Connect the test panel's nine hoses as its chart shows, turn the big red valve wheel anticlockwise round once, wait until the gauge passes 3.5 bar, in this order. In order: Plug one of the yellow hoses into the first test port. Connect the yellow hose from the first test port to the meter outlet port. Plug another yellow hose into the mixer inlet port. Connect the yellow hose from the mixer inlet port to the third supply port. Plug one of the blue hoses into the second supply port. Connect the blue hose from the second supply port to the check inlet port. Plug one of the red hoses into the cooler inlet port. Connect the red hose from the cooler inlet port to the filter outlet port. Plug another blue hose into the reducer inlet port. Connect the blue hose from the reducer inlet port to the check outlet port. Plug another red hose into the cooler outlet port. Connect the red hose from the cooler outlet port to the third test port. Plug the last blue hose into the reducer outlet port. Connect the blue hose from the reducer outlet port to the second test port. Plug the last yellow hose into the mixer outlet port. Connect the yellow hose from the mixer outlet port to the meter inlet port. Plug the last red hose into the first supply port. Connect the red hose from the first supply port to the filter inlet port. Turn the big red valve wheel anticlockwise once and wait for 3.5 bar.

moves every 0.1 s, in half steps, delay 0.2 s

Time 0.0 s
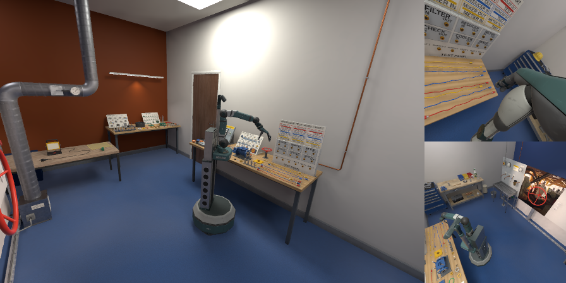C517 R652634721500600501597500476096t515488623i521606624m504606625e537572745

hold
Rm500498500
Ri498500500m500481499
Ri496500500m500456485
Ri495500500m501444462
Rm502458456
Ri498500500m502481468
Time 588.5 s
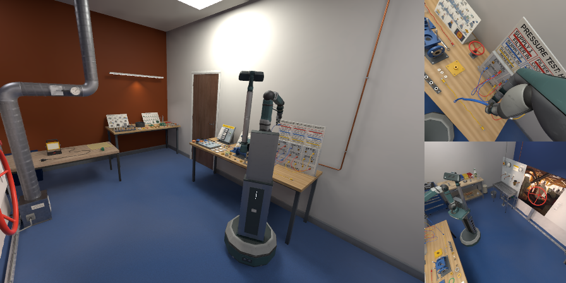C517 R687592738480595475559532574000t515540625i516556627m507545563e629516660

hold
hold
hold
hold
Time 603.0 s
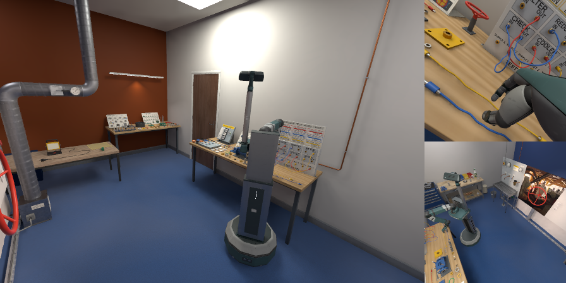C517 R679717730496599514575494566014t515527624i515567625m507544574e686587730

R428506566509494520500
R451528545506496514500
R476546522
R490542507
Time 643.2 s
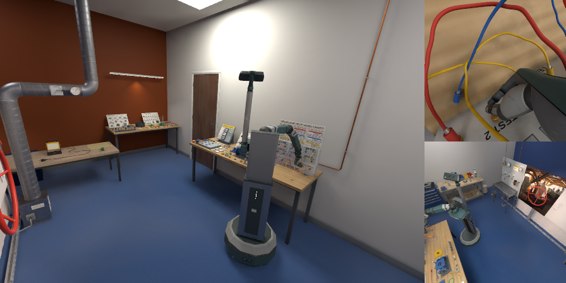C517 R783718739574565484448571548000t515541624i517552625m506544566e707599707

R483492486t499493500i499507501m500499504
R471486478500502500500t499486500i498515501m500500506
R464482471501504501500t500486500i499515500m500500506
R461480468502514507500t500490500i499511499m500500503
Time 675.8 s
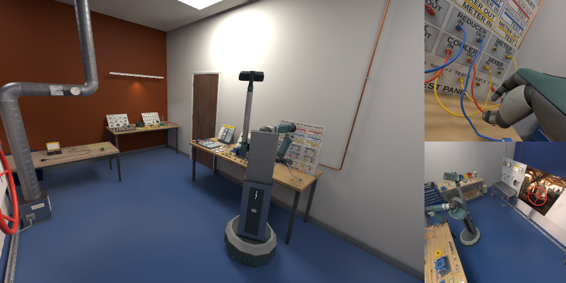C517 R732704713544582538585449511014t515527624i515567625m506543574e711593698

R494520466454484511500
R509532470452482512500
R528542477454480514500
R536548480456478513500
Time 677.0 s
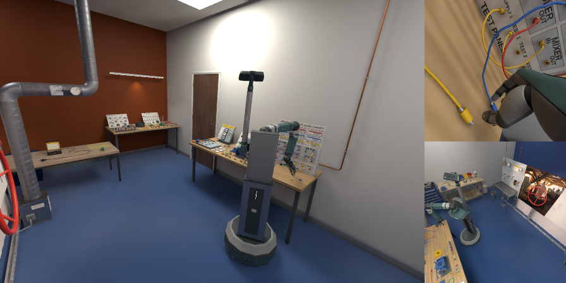C517 R741725696525593472573501569014t515527624i515567625m506543574e713587689

hold
R503500500
R513500498499500499500
R523500497497498497500
R534500497497498497500
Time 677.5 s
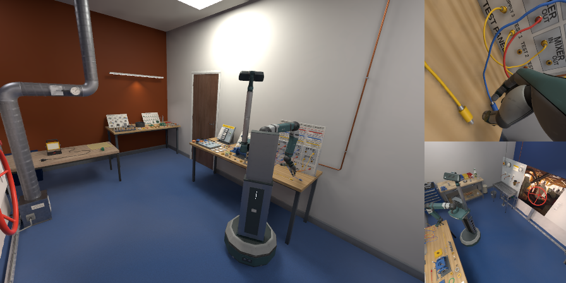C517 R742726696525593472572502569014t515527624i515567625m506543574e713587689

R544504495497500497500
R545512494497500497500
R548520494
R545526494499502499500
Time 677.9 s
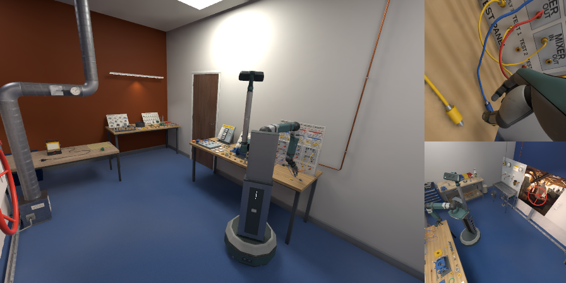C517 R749726695527592470572502570014t515527624i515567625m506543574e714588687

R538530495
R525530497501502499500
R516528498
R507522498
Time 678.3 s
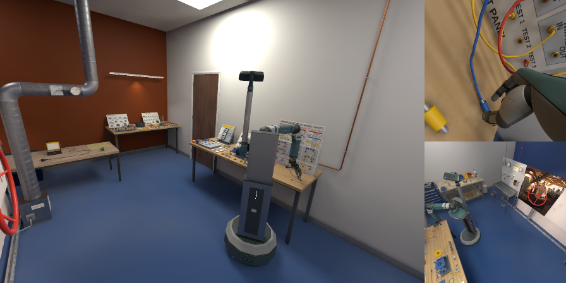C517 R759732694527591469572502569014t515527624i515567625m506543574e715594685

R501516499500500500500
hold
R499502501
hold
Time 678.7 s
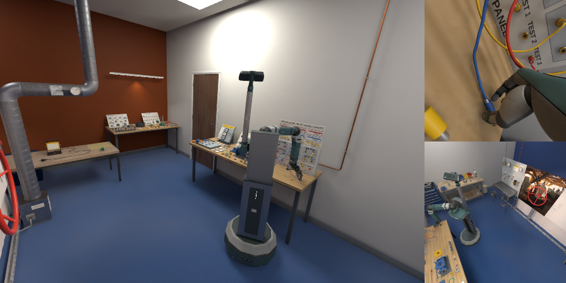C517 R761737693527591469573502568014t515527624i515567625m506543574e716599685

hold
Rt500505500i500496501
hold
Rt500505500i500495500
Rt500504500i501492499
Rt500504500i501492499
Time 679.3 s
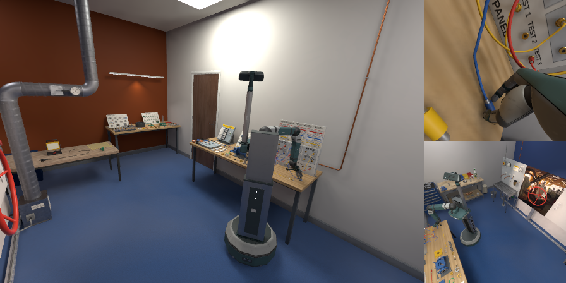C517 R761737693528591469573501568010t515530624i515566626m506543574e716599685

Rt500504500
Rt500501499i500497499
Rt501509497i502489497m500500498
Rt501516495i503482494m500500497
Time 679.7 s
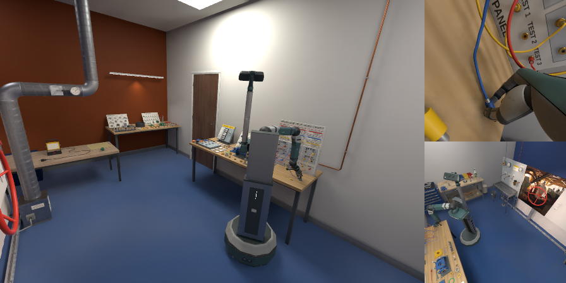C517 R761737694528591469573501568004t515533625i515562626m506543574e716599685

Rt502520493i504478492
Rm500500497
Rm500500497
Rm500500497
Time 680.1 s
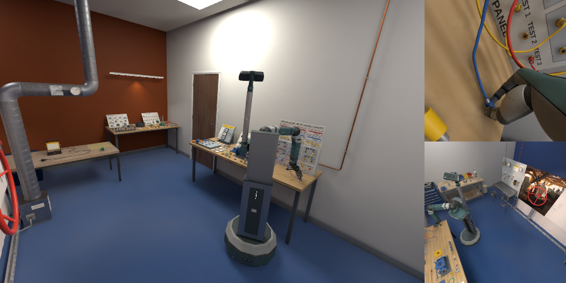C517 R761737694528591469573501568002t515535624i516560626m506544572e716599685

Rm500500497
hold
Rm500500497
R499502499
R499498499m500500497
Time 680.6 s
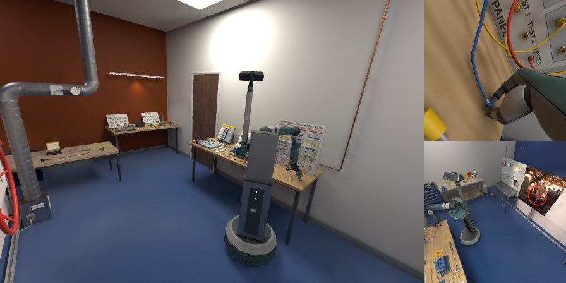C517 R761736693528591469573501568002t515535624i516559626m506544568e716599685

R499492499
R499480499t502516494i502483493m500501497
R500470500t502511497i501488496
R500464500t501509498i500490497
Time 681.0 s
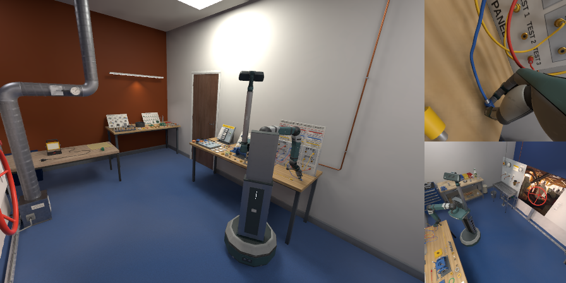C517 R761735693527591469573502568002t515535624i517559626m506544565e716599685

R500466500
R500476500i501490497
hold
hold
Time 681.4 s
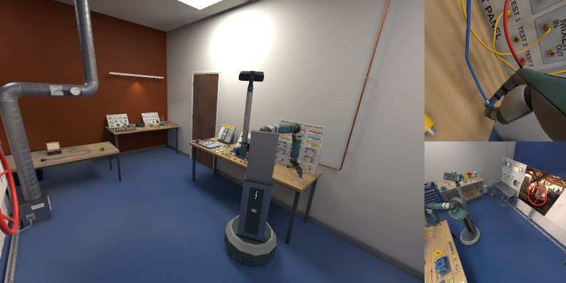C517 R761728693527591469573502568003t514534625i516559626m506545563e715592685

hold
R499490499496496501500t502515495i503485495
R497476500490490502500t502519493i503481493
R497460500486484503500
R496448499482478505500
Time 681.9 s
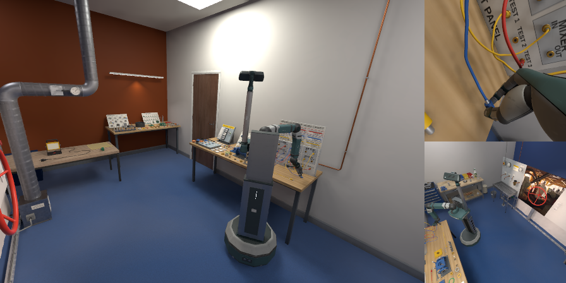C517 R760727693527591468572503569003t514534625i516559626m506545563e715590684

R494440500476472505500
R494438503473466505500t503521493i504479492
R493450510472462506500
R495466517472460506500t504524490i505476489
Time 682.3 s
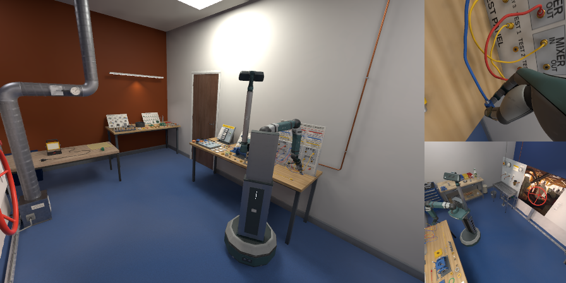C517 R760716693531586460560515579002t514535624i516559626m506545563e712578685

R498474520473458508500t504523491i502477490
R498478523475458506500t504518493i502481492
R495478523475458506500t504519493i503482493
R496478521477458506500
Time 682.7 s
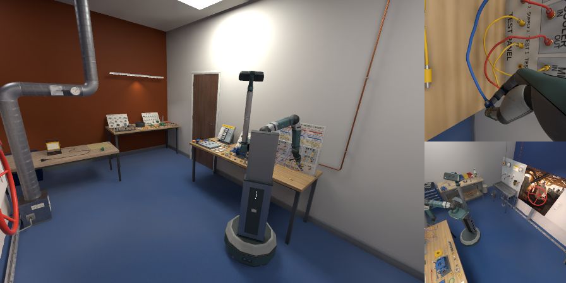C517 R759707696541579454533535588002t513535624i516558626m506545563e708569687

R498480523477458506500
R499482524477458506500
R503490528477456506500
R511498535480456506500
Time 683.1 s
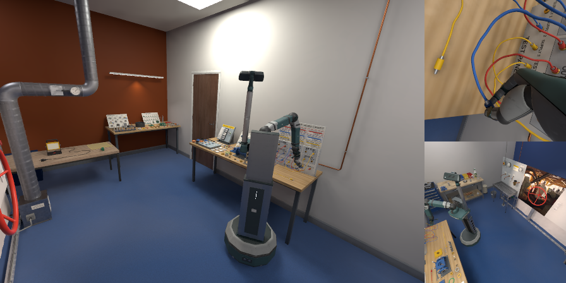C517 R758702701553572455503551586002t514534624i516558626m506545563e705565691

R518506539480456506500t504521492i504480492
R522510543482456505500t505525490i505477490
R523514548483456506500t505528488i505473487
R525518552483456506500t505532486i505470485
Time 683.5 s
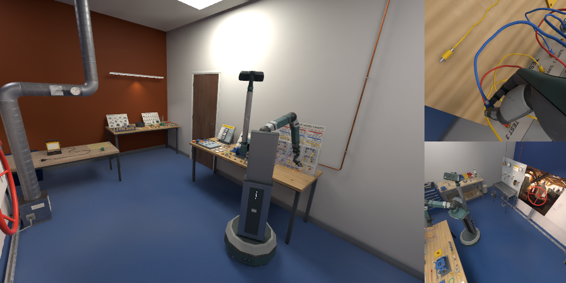C517 R761701708564568464473564572002t514534624i516558626m506545563e704566695

R527532562489464503500t506535483i507467482
R530544570494476503500t507538480i508464479
R534546566499486501500
R536542557500492500500
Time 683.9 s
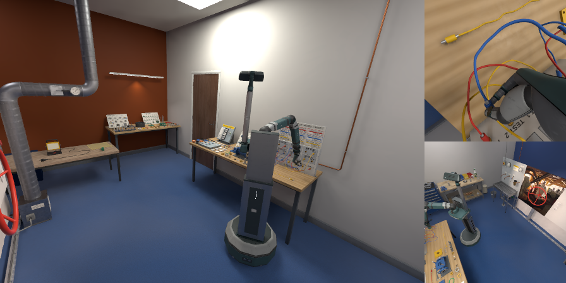C517 R767706720571567477451570552002t514535624i516558626m506545563e705574700

R536534543501496499500t506538481i508463479
R533526529
R522516518
R512508511t506536483i507465481
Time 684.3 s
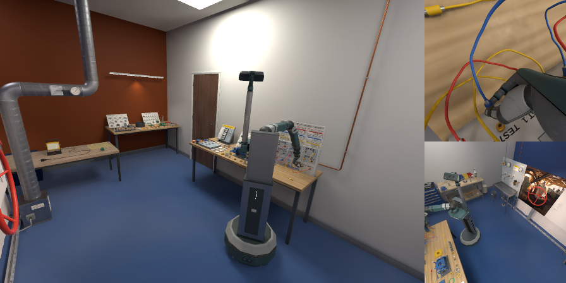C517 R775715733572567482446570547001t514535624i516558626m506545563e707589705

R506504506t505529488i506471486m500501499
Rt504522492i504478491m500501498
Rt504519493i504480492m500501499
R500498500
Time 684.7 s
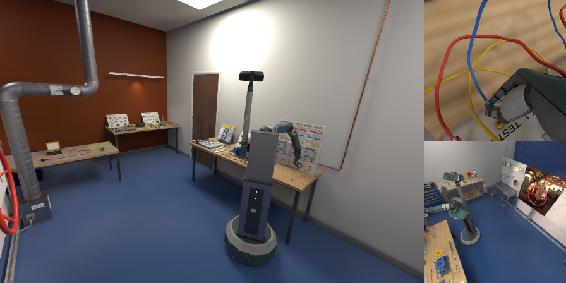C517 R778718736572567482447570548001t513535624i516558626m506545562e707595706

Rm500499501
hold
hold
Rt507518494
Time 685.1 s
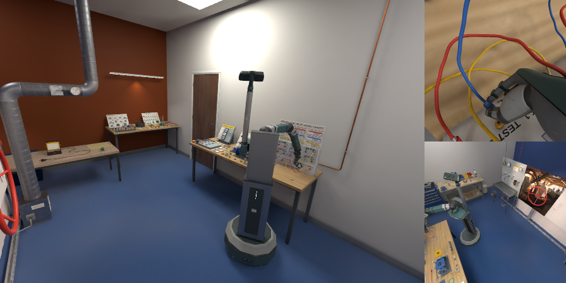C517 R778718736572567482447570548001t512536624i522558626m506546562e707595706

hold
Rt508517494i496481492
Rt509515495i496483493
Rt509514496i497485494
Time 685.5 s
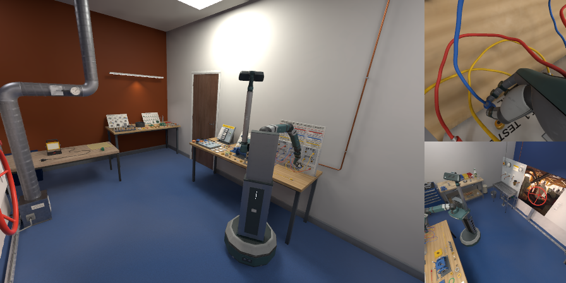C517 R778718736572567482447570548000t511536624i523558626m506545562e707595706

Rt507514496i502488496
Rt502514496
Rt500513496i502489497
Rt499513496
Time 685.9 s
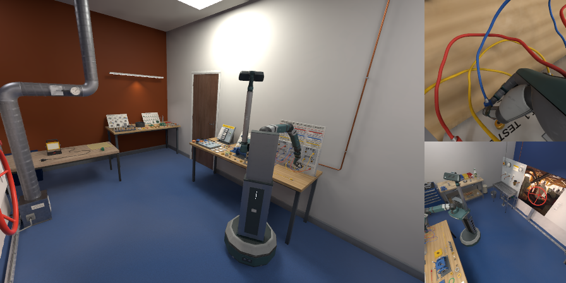C517 R778718736572567482447570548003t518534625i516558626m506545562e707595706

Rt499512496
Rt499511497
Rt499511497
hold
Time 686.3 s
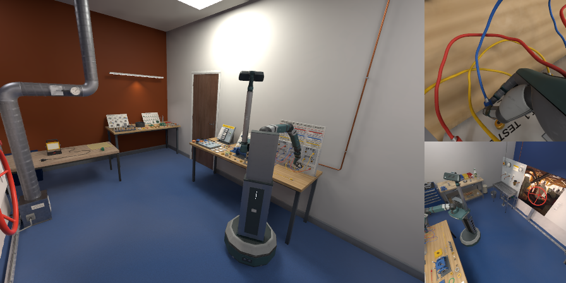C517 R778718736572567482447570548003t517535625i516560627m506545562e707595706

hold
hold
Rt500511497
hold
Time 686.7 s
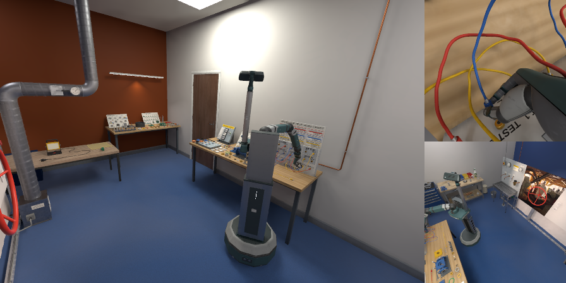C517 R778718736572567482447570548003t516534625i516559626m506545562e707595706

R501500501
R504498504499498501500
R507498507
R509498508
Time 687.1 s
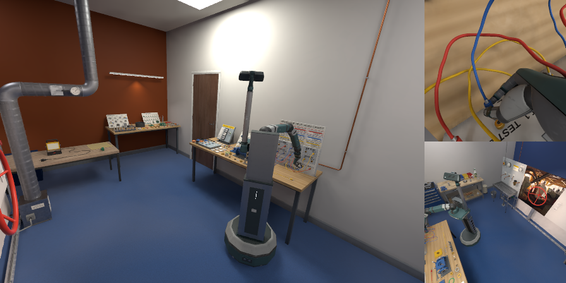C517 R779718736572567482447570547003t515534625i516559626m506545562e707595706

R509500508
R507500507
R506500506t499511497
R503500503
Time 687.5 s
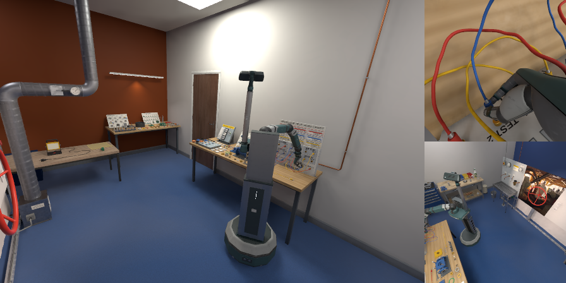C517 R780717737572567482446570547003t515534625i516559626m506545562e707597706

R501500501
hold
hold
hold
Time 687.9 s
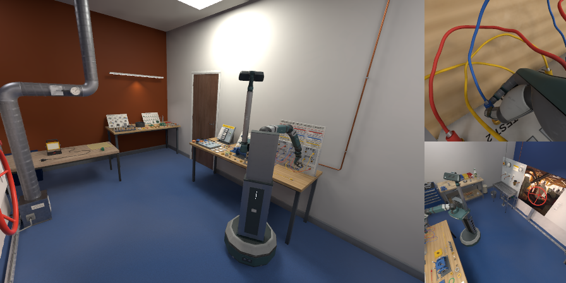C517 R781717738572567482446570547003t513534625i516559626m506545562e707598707

R500498503501502499500
R501500504504506496500
R501500504504506496500
R503500503
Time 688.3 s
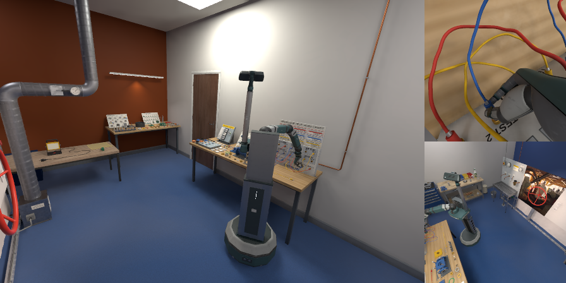C517 R781717738572567482447570548003t513534625i516559626m506545562e707598707

R503500503
R504500504
hold
Rt501513496i502488496
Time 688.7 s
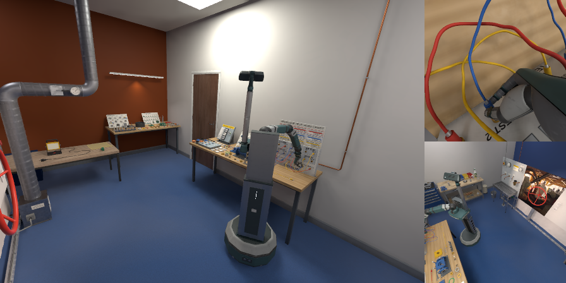C517 R782717739573566482449570550003t514534625i516559626m506545562e707598707

Rt501515495i502486495
Rt501516495i502484494
Rt501518494i502482493
Rt502520493i503480492
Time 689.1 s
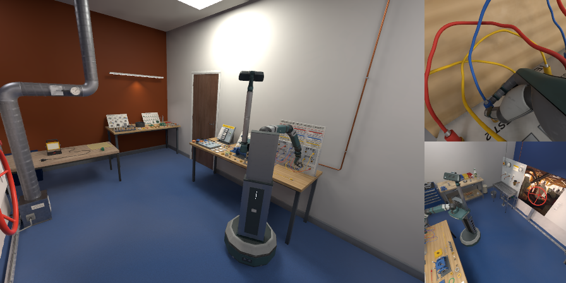C517 R782717739573566482449570550002t514534625i516559626m506545562e707598707

Rt502521492
hold
Rt502525490i504476489m500500501
R504500501t504535483i507465481
Rt505538480i507463478
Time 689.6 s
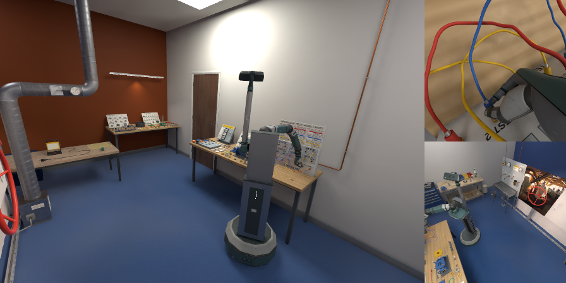C517 R782717739573566482449570550002t514535625i516558626m506545562e707598707

R503502503t505539480i505463478
R504502504500500500500
R507500504
R509500506
